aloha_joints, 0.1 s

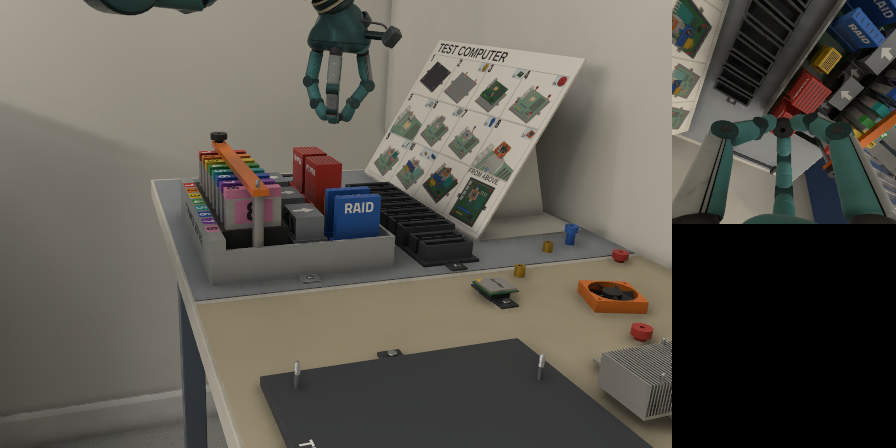R joints 23 22 87 -8 -71 -167, 516 -200 169, -3 3 -100, -81 58 4, 19, tips 0 -19 152, 15 9 152, -15 9 152. Torso joints 824. Base. Camera -377 -718 331, 82 47 -32, 50 -86 3
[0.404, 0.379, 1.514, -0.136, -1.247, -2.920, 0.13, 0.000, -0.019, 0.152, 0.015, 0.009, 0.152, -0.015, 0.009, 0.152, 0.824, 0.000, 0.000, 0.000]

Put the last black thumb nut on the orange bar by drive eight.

[0.403, 0.377, 1.518, -0.136, -1.247, -2.919, 0.02, 0.000, -0.003, 0.145, 0.000, -0.004, 0.142, 0.000, -0.004, 0.142, 0.824, -0.056, 0.001, -0.032]
